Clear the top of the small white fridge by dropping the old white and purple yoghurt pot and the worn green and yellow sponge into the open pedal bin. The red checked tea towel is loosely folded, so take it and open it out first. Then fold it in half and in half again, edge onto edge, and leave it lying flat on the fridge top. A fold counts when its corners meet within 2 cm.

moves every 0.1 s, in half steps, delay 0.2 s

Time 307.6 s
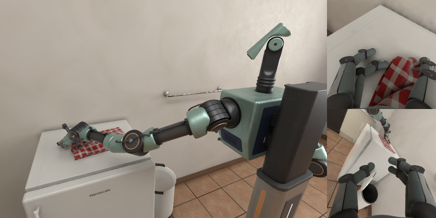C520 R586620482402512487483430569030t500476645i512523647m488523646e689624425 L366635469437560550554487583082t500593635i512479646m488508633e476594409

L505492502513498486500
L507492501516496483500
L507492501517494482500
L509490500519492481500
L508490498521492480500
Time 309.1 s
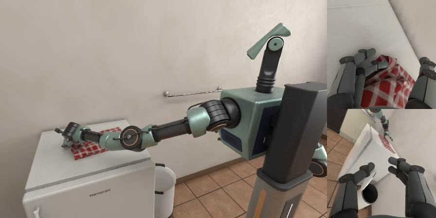C520 R586620482402512487482430569030t500476645i512523647m488523646e689624425 L372632471454560566530441575082t500593635i512479646m488508633e474590408

L509498500
L506496499
hold
hold
L504500503497500504500
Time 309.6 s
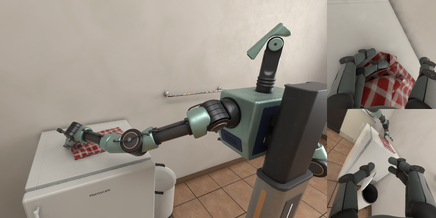C520 R586620482402512487482430569030t500476645i512523647m488523646e689624425 L374632472454560566530441575082t500593635i512479646m488508633e475592405

L508502507493502508500
L509504509491502509500
L506504508491502509500
L506502511487504514500
L507502512480504518500
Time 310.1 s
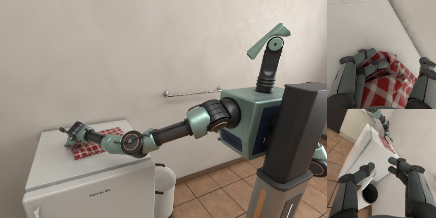C520 R586620482402512487482430569030t500476645i512523647m488523646e689624425 L374633473452561563534447577082t500593635i512479646m488508633e476594404

L507500512477504521500
L505498513477504521500
L499498512483504518500
L497496511487502514500
L494498510489502513500
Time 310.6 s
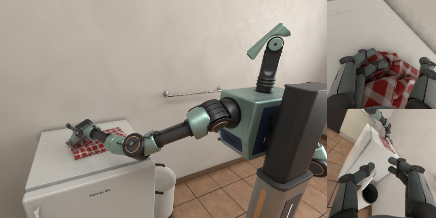C520 R586620482402512487483430569030t500476645i512523647m488523646e689624425 L375634476443562554545468584082t500593635i512479646m488508633e477597406

L492494511489502513500
L491496509
L490494507496500505500
L487496505
L487494505
